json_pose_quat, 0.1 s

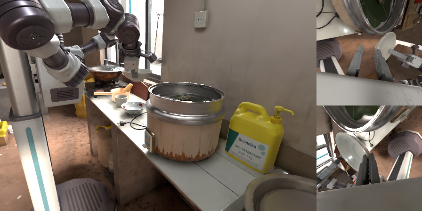R 300 -316 373, 36 48 -80, -47 -64 -60, 3. L 374 -156 406, 1 -66 -75, -28 -72 63, 31. Camera -51 -979 516, 55 76 -34, 82 -57 4
{"right": {"position": [0.300, -0.316, 0.373], "rotation": [0.302, -0.901, 0.295, -0.102], "gripper": 0.003}, "left": {"position": [0.374, -0.156, 0.406], "rotation": [0.349, 0.926, -0.132, 0.053], "gripper": 0.031}}

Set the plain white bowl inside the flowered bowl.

{"right": {"position": [0.302, -0.303, 0.373], "rotation": [0.310, -0.901, 0.285, -0.101], "gripper": 0.000}, "left": {"position": [0.354, -0.173, 0.415], "rotation": [0.333, 0.939, -0.083, 0.001], "gripper": 0.024}}
